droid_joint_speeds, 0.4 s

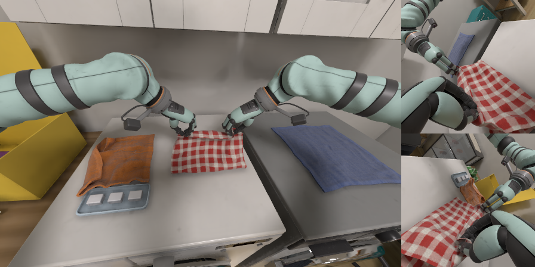R joints 110 81 -76 104 142 -68 -33, 553 -170 217, 27 0 -96, 0 100 0, 0, tips 13 37 102, 17 50 104, 4 48 104. L joints 114 52 -72 95 123 -66 -8, 561 -14 218, 27 0 -96, 0 100 0, 0, tips 14 -36 102, 18 -47 105, 4 -47 105. Torso joints 122. Base. Head -8 22. Camera 245 -14 474, 76 -13 -63, -13 -99 4

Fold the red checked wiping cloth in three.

[-0.14, -0.14, 0.04, -0.23, -0.16, 0.12, -0.23, 1.00, 0.000, 0.000, 0.000, 0.000, 0.000, 0.000, 0.000, 0.000, 0.000, -0.11, -0.14, 0.02, -0.25, -0.17, 0.07, -0.24, 1.00, 0.000, 0.000, 0.000, 0.000, 0.000, 0.000, 0.000, 0.000, 0.000, 0.000, 0.000, 0.000, 0.000, 0.00, 0.00]
